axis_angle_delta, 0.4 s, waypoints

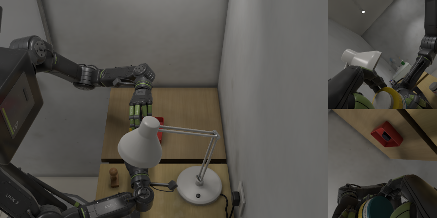R 448 95 229, -25 71 66, -26 60 -75, 50, tips 15 14 124, 24 79 125, 6 79 126, -10 43 56, -22 42 51. L 442 119 250, 21 -71 -67, -1 68 -73, 52, tips 16 -13 124, 24 -80 125, 6 -81 125, -10 -42 56, -22 -42 51. Base. Camera 709 -766 1281, -14 69 -71, 98 19 0

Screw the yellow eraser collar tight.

right position: 0.2 0.2 0.1; rotation: -0.21 0.71 0.67 27.6; gripper: 3.6; thumb: 0.2 2.6 -0.5; index: -0.2 -1.4 -0.2; middle: 0.1 -1.2 -0.3; ring: 0.0 0.0 0.0; little: 0.1 -0.1 0.0
left position: 0.3 0.0 0.2; rotation: 0.22 -0.70 -0.68 39.8; gripper: 3.7; thumb: 0.1 -2.6 -0.6; index: -0.1 1.4 -0.2; middle: -0.1 1.4 -0.4; ring: 0.0 0.0 0.0; little: 0.0 0.0 0.0
base: 0.0 0.0 0.0
